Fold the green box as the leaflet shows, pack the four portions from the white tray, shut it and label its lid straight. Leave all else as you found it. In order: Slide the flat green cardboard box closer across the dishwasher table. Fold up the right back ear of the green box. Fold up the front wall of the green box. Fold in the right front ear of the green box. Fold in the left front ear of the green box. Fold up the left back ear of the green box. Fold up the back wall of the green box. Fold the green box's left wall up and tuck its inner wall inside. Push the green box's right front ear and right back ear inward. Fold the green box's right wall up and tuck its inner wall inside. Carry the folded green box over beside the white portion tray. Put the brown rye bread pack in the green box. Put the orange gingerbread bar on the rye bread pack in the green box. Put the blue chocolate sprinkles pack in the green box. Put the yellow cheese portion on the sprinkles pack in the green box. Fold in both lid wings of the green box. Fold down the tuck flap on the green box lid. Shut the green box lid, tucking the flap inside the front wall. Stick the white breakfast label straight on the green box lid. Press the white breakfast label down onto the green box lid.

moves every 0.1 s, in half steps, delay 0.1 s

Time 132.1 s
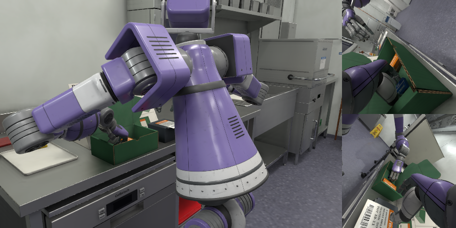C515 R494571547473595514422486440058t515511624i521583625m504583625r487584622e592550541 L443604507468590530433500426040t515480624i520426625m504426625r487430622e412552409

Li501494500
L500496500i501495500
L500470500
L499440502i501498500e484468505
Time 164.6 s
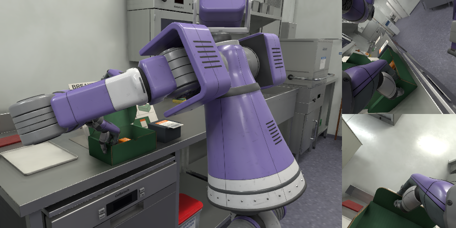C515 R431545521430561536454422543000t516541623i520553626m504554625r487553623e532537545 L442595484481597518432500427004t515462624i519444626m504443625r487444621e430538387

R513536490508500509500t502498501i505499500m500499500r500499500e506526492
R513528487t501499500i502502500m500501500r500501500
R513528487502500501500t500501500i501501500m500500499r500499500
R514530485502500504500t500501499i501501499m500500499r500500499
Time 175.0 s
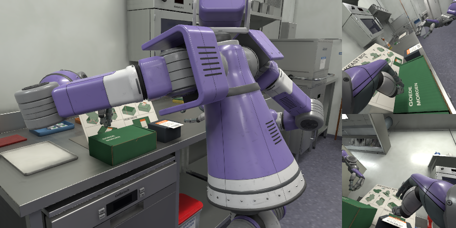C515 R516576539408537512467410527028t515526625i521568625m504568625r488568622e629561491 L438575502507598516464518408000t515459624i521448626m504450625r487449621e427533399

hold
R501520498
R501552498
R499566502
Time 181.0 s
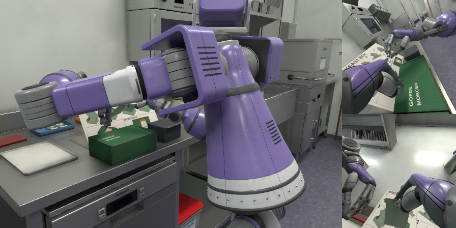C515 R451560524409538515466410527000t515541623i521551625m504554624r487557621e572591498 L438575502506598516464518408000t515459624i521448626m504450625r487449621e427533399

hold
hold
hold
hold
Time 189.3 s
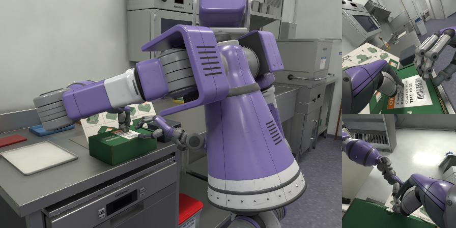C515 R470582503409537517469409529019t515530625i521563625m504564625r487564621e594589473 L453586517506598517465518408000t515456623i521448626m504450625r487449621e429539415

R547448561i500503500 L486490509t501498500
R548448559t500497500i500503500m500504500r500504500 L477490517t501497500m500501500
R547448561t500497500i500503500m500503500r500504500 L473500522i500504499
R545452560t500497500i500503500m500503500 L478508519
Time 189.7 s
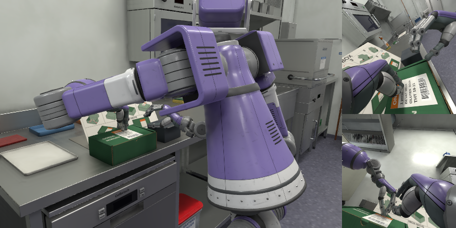C515 R479572514409537517469410529027t515526625i521568625m504568625r487568621e601586479 L451584519506598516465517408000t515457624i521448626m504450625r487449621e429539416

R547450561t500496500i500504500m500504500r500504500 L487518510t501497499
R541458552 L495516504t500498500i499503499m500500499
R521476529t500495500i500505500m500505500r500504500 L498506499
R504494511i500503500m500503500 L510498490
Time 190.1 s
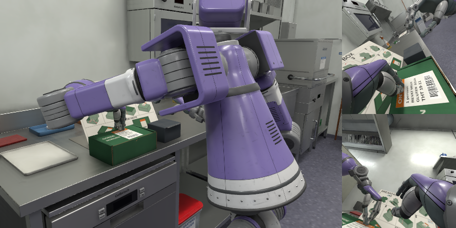C515 R489562525409537517468410529035t515522625i521572625m504572625r487573621e609581488 L448585522506598517465518408000t515457624i522448626m504450625r487449621e429540419

Rt500494500i500505500m500505500r500505500 L536494470t500499499m500501500e493490472
Rt500497500i500502500m500502500r500503500 L560492448m500501500e491488456
Rt500495500i500505500m500505500r500505500 L573498437
Rt500497500i500503500m500502500r500503500 L564508446i500504499
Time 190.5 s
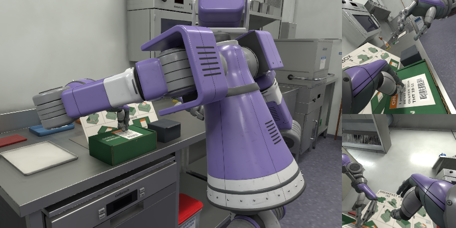C515 R489561527409537517469410529045t515517625i521577625m504577625r487577621e609580489 L454584516506598516465517408000t515457624i521447626m504450625r487449621e428538414

Rt500494500i500506500m500506500r500505500 L540518468
Rt500497500i500502500m500502500r500502500 L514516488
Rt500494500i500505500m500506500r500506500 L501494496
Rt500497500i500503500m500503500r500503500 L496478489i499503499r500499500
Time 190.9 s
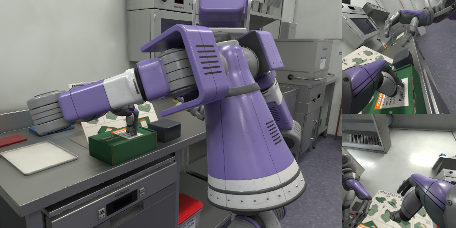C515 R489561527409537517469409529055t515512625i521582625m504582625r487582621e609580489 L462586509506598517465518408000t514457624i521448626m504450625r487449621e428540408

Rt500494500i500506500m500506500r500506500 L485468476t501501500i500498500m500497500r500497500
Rt500497500i500503500m500503500r500503500 L476472462t500503500i500494501m500496500r500496500
Rt500494500i500506500m500506500r500506500 L471474455t500509500i500491499m500491500r500491500
Rm500504500 L471476455t501503500i500495500m500496500r500497500
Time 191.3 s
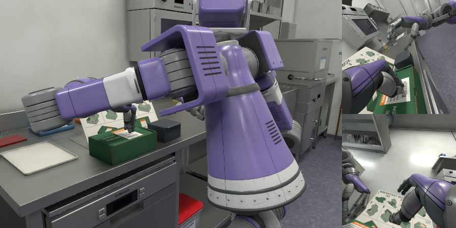C515 R489562527409537517469409529065t515507625i521587625m504587625r487587621e609580489 L460581504506598516465518408000t514459624i521448626m504448625r487447621e427536403

L472474454t501507500i500490500m500493500r500493500
L474476455t500502500i500497499m500498500r500498500
L473474457t500507500i500493499m500492500r500492500
R500500500 L473476457t500503500i500499499m500497500r500497500
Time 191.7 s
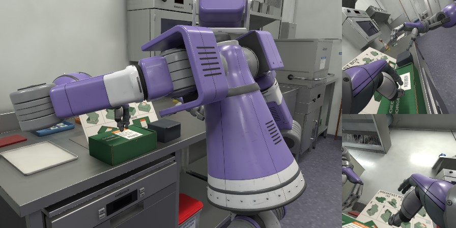C515 R489562527409537517469409529073t515503625i521591625m504591625r487591621e609580489 L454576495506598517465518408012t515466624i521439626m504441625r487440621e427532392

L471474455t500508500i500493500m500492500r500492500
L472474454t500504500i500497500m500497500r500497500e511474453
L472474454t500508500i500492500m500492500r500492500
L476480462
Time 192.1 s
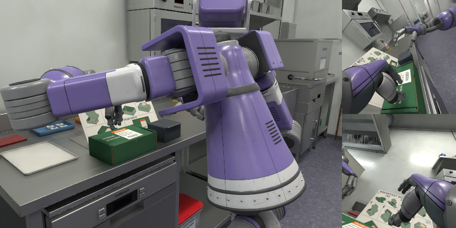C515 R489562527409537517469409529073t515503625i521591625m504591625r487591621e609580489 L448570486506598517465518408024t515473624i521434625m504434625r487433621e429528383

L487490480
L496496495
hold
hold
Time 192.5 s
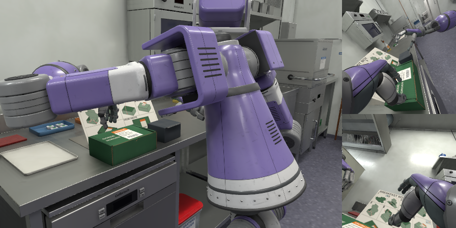C515 R489562527409537517469409529073t515503625i521591625m504591625r487591621e609580489 L445567481506598516465518408034t515478624i521429625m504428625r487428621e431526378

hold
hold
R501500498
hold
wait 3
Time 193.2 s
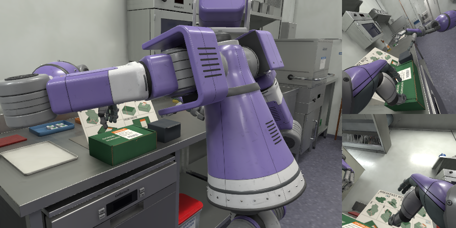C515 R489562527409537517469409529073t515503625i521591625m504591625r487591621e609580489 L445567481506598516465518408035t515478624i521428625m504428625r487428621e431526378

hold
hold
hold
hold
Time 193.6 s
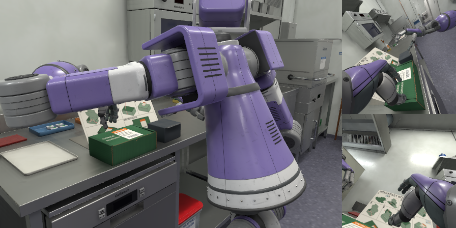C515 R489562527409537517469409529073t515503625i521591625m504591625r487591621e609580489 L445567481506598516465518408035t515478624i521428625m504428625r487428621e431526378

hold
hold
hold
hold
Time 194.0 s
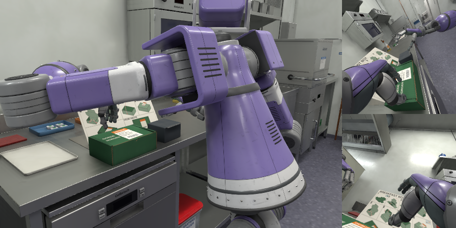C515 R489562527409537517469409529073t515503625i521591625m504591625r487591621e609580489 L445567481506598516465518408035t515478624i521428625m504428625r487428621e431526378

done
